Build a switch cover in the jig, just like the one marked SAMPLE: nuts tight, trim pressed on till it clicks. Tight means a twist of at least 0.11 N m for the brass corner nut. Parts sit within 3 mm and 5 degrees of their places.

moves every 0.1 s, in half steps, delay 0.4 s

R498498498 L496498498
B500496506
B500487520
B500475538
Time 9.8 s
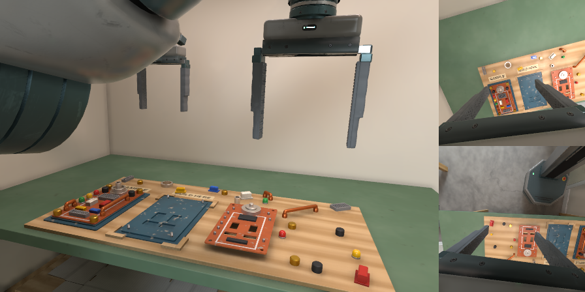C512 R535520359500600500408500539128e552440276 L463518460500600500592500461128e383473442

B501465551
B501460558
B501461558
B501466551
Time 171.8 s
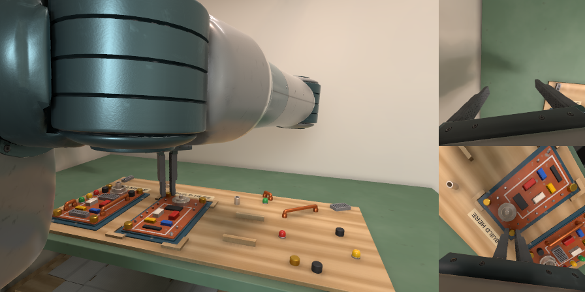C512 R469576442500600500408500462017e540506396 L385557504500600500600500494128e348493426

R498498498500644500500
R498498498500644500500
R498498498500642500500
R498498498500642500500
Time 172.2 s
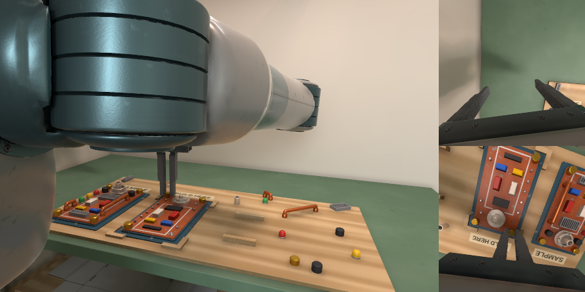C512 R469576442500600500406500535017e540508396 L385557504500600500600500494128e348493426

R496498498502642500500
R496498500502644500500
R496498500502644502500e498510500
R496498500502644502500
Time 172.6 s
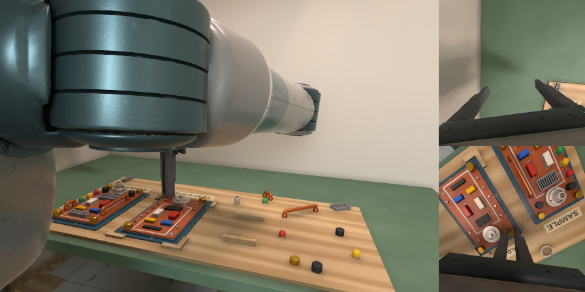C512 R469576442500600500463500593017e540510395 L385557504500600500600500494128e348493426

R496498502502644502500
R496498502502642500500
R496498502502642500500
R496498502502644500500
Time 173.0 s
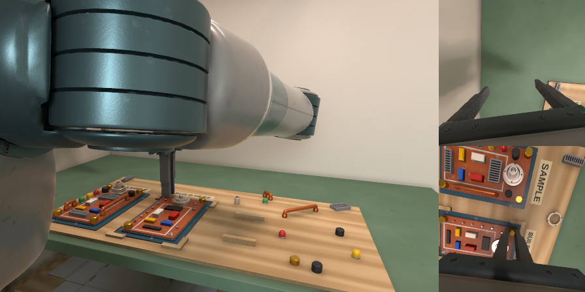C512 R469576441501600499545500589017e540512395 L385557503500600500600500494128e348493426

R498498504504644500500
R498498504504644500500
R498498502504644500500
R498496502502644500500
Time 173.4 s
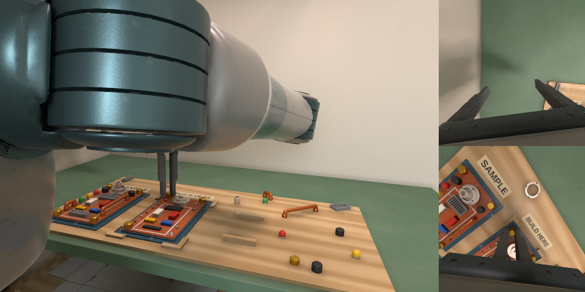C512 R469576441500600499596500527017e540514395 L385557503500600500600500494128e348493426

R500496502502644500500
R500496502502642500500
R500496502502642500500
R500496502500644500500
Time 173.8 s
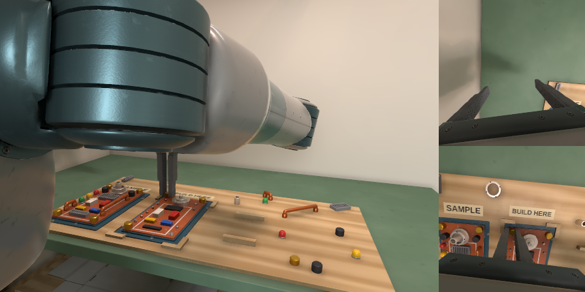C512 R469576441500600500584500446017e539518395 L385557504500600500600500494128e348493426

R500496502500636500500
R502496500500596498500
R502496500500552498500
hold
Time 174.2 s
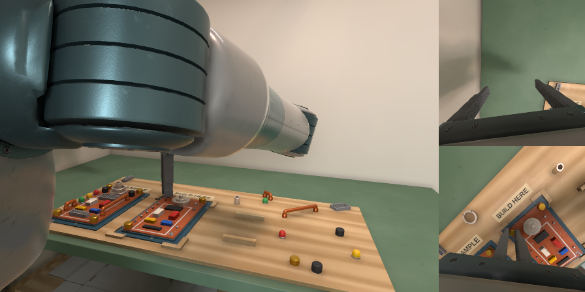C512 R469576441500600500517500401017e538521394 L385557504500600500600500494128e348493426

hold
hold
hold
R502496500502500500515
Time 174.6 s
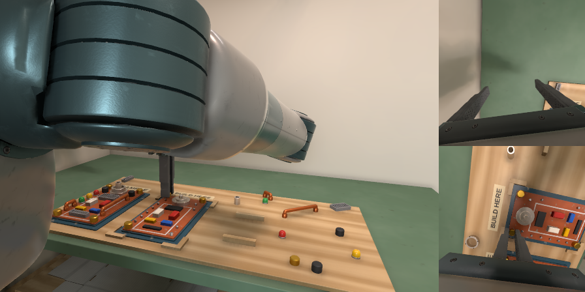C512 R469576442500600500474500403017e538523394 L385557504500600500600500494128e348493426

R502496500502500500507
hold
hold
R500498496500474500500
R500498496500432500500e500484504
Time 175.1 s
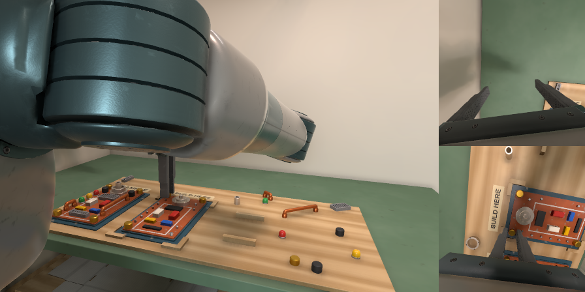C512 R469576442500600500474500404023e538523394 L385557504500600500600500494128e348493426

R500498498500394500500
R500498498500372500500
R500498498500366500500
R500498498500364500500
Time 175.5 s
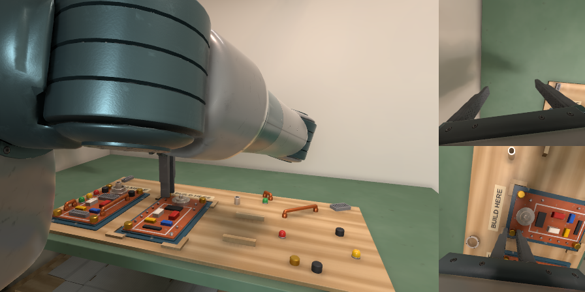C512 R469576442500600500488500401024e538522394 L385557504500600500600500494128e348493426

R500498498500362500500
R500498498500362500500
R500498498500362500500
R500498498500364500500
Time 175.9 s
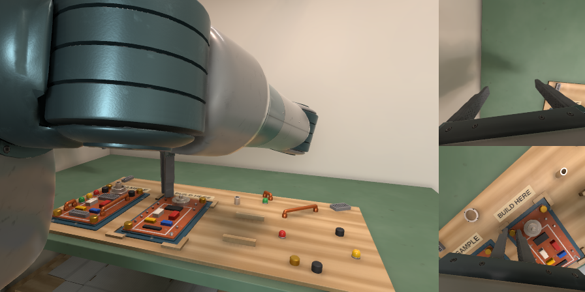C512 R469576442500600500551500414024e539519395 L385557504500600500600500494128e348493426

R502498498500364500500
R502498498500364500500
R500498498500364500500
R500498498500362500500
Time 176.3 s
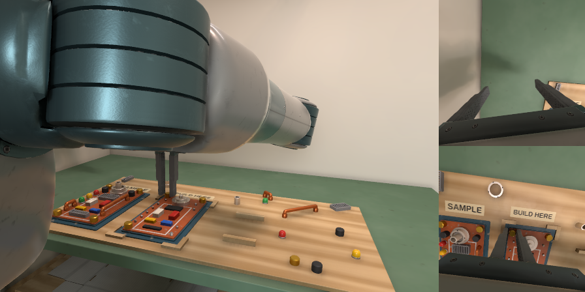C512 R469576442500600500599500488024e539516395 L385557504500600500600500494128e348493426

R500498498500362500500
R500498498500362500500
R500498498500364500500
R500498498500364500500
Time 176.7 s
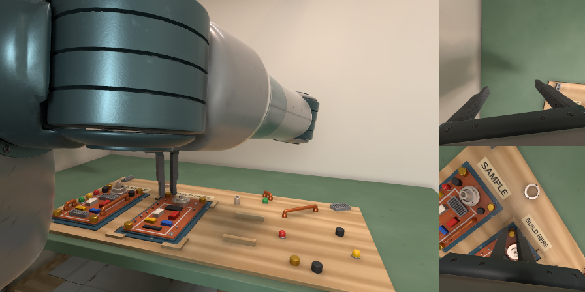C512 R469576442500600500577500564024e540513395 L385557504500600500600500494128e348493426

R502498498500364500500
R502498498500362500500
R500498498500362500500
R500498498498362500500
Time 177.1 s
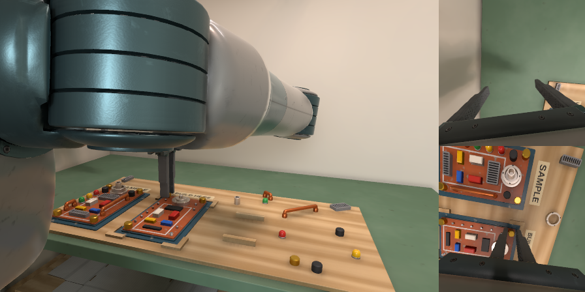C512 R469576442500600500507500600024e540511395 L385557504500600500600500494128e348493426

R500498498500388500500
R500498498500430500500
hold
hold
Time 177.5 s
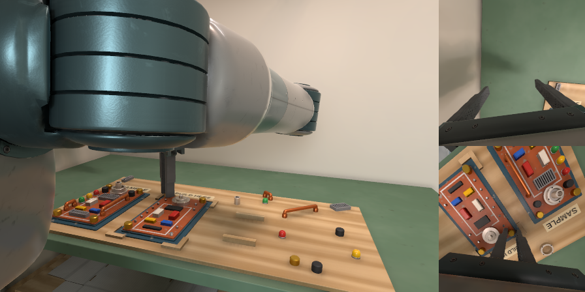C512 R469576442500600500440500580024e540510395 L385557504500600500600500494128e348493426

R500498496500498500493
hold
R498498498500500500493
hold
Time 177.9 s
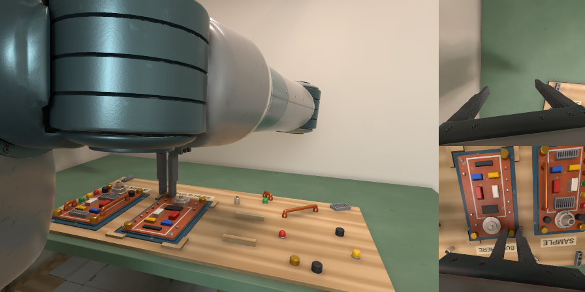C512 R469576442500600500413500550024e540509395 L385557504500600500600500494128e348493426

R498498498500524500493
R498498498500566500500
R498498498500604500500
R498498498500624500500
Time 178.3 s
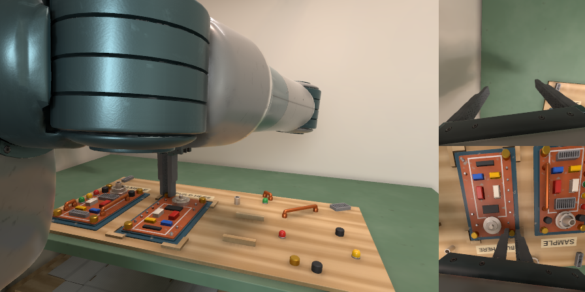C512 R469576442500600500413500550017e540509395 L385557504500600500600500494128e348493426

R498498498500630500500e494508502
R498498498500632502500
R498498498502634502500
R498498500502634500500
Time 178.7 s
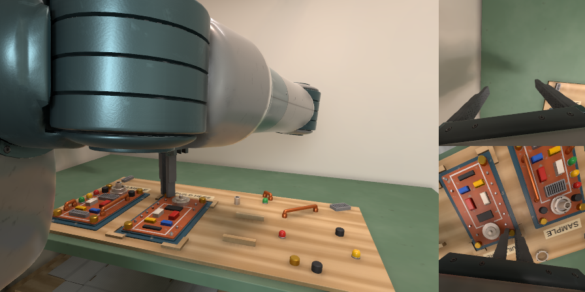C512 R469576442501600500446500584017e540510395 L385557504500600500600500494128e348493426

R498498500502634500500
R498498500502634500500
R498496500502634502500
R498496500502634502500
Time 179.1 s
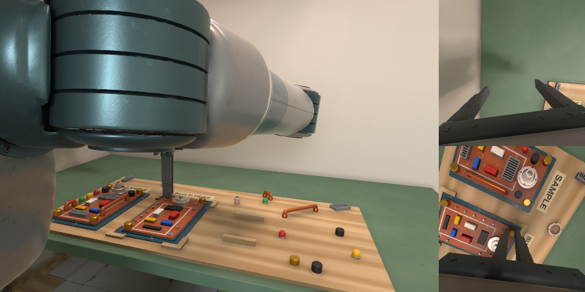C512 R469576441500600500521500598017e540511395 L385557504500600500600500494128e348493426

R498496500502632500500
R498496500502632500500
R498496500502634500500
R498496500502634500500e496512500
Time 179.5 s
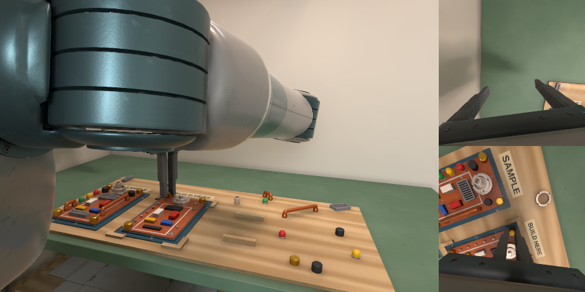C512 R469576441500600499583500555017e540514395 L385557504500600500600500494128e348493426

R498496500502634500500
R498496500502634500500
R500496500502634500500
R500496500500634500500
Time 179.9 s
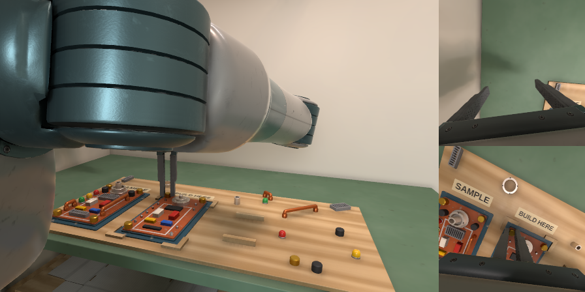C512 R469576441500600500598500481017e539516395 L385557504500600500600500494128e348493426

R500496500500634500500
R500496500500634500500
R498496500500610500500
R498498500502568500500
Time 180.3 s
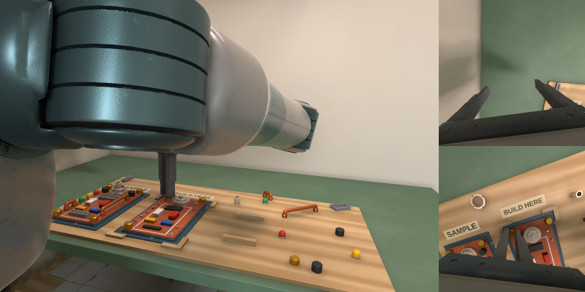C512 R469576441500600500556500417017e539519395 L385557504500600500600500494128e348493426

hold
hold
hold
hold
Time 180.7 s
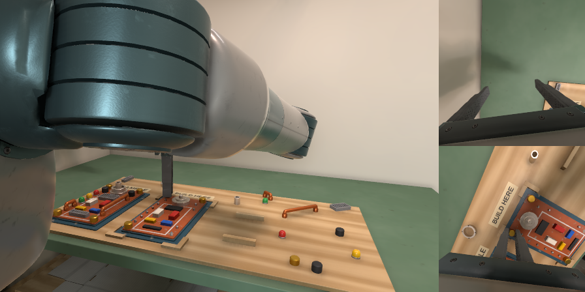C512 R469576441500600500495500400017e538522394 L385557504500600500600500494128e348493426

R500498500500518500500
R500498500500532500500
R500498500500530500500
hold
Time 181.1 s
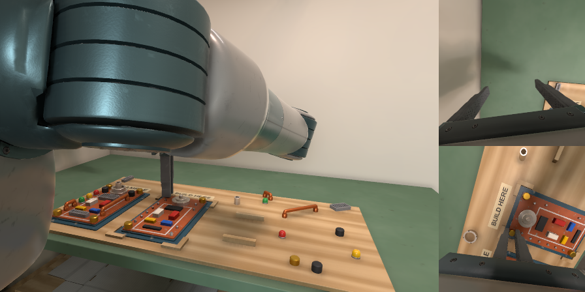C512 R469576442500600500491500400017e538522394 L385557504500600500600500494128e348493426

hold
hold
R500498500502502500500
hold
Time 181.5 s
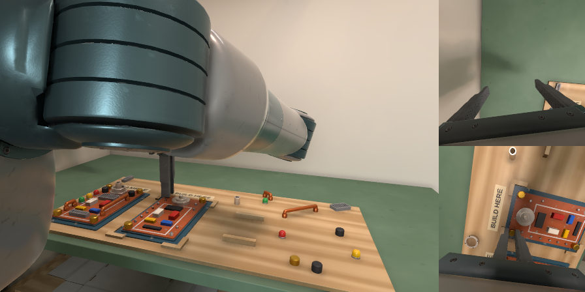C512 R469576442500600499477500403017e538522394 L385557504500600500600500494128e348493426

hold
hold
R500498500502500500515
R500498500502500500508
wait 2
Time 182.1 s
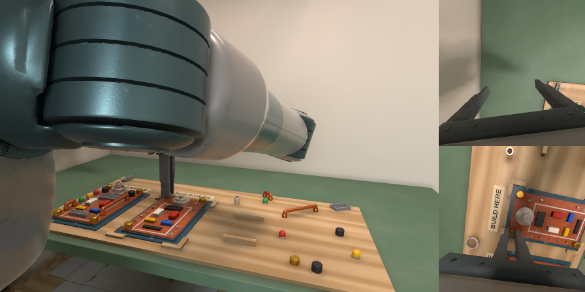C512 R469576442501600500475500403017e538522394 L385557504500600500600500494128e348493426

R500486496
R500466496
R509444487500482502500e516456501
R530426468500450500500e540426492
